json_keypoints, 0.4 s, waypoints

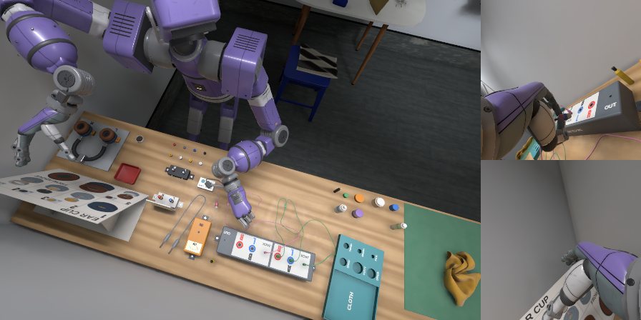R 529 -229 388, 73 27 -63, 44 -89 12, 96, tips 15 -12 123, 21 106 124, 4 106 125, -13 107 122. L 495 338 105, 28 53 -80, -73 -42 -54, 2, tips 18 -34 106, 19 -57 108, 7 -45 64, -10 -43 57. Base. Camera 615 303 961, -38 -6 -92, -27 96 5
{"right": {"points": [441.5, -262.4, 462.9, 503.4, -177.8, 380.5, 554.5, -281.0, 394.6], "thumb": [14.9, -12.0, 123.1], "index": [21.1, 105.6, 124.2], "middle": [3.9, 106.3, 125.3], "ring": [-12.5, 106.7, 121.6]}, "left": {"points": [460.5, 275.3, 200.7, 486.6, 333.8, 98.7, 502.5, 343.1, 110.4], "thumb": [17.7, -33.9, 106.2], "index": [18.7, -56.6, 107.6], "middle": [6.6, -44.8, 63.6], "ring": [-10.1, -42.6, 57.3]}, "base": [0.0, 0.0, 0.000]}

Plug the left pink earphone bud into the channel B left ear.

{"right": {"points": [441.7, -262.5, 462.8, 503.5, -177.9, 380.4, 554.5, -281.1, 394.5]}, "left": {"points": [484.5, 282.1, 199.6, 513.8, 354.7, 108.1, 530.9, 357.6, 118.0], "thumb": [17.8, -36.9, 104.9], "index": [19.5, -52.2, 105.5], "middle": [6.6, -44.8, 64.1], "ring": [-10.1, -42.6, 57.2]}}
